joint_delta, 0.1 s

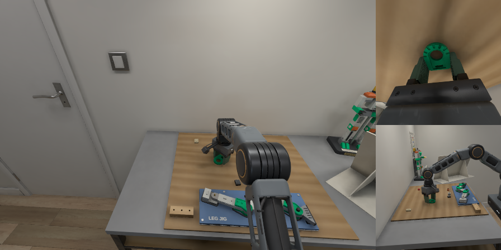R joints -5 47 69 0 64 52, 629 51 21, -1 0 -100, 73 69 -1, 47. Torso joints 356. Base. Camera 28 173 622, 82 6 -57, 7 -100 0

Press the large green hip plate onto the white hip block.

R499474493500532490490
